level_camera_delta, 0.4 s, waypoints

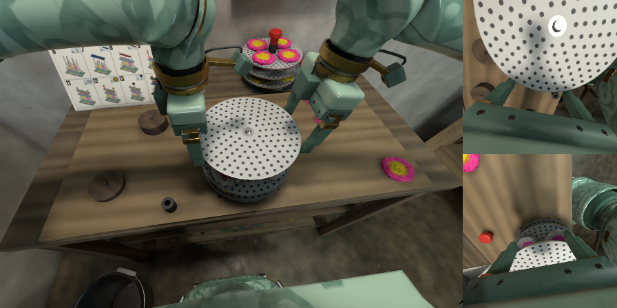R 133 274 248, -16 99 -2, 14 0 -99, 93. L -66 274 221, -2 100 -1, 14 -1 -99, 94. Base. Head -7 56. Camera 429, 0 83 56, 100 0 0

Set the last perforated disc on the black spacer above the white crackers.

R493503499499500503499 L507502499501500497499 B500500500
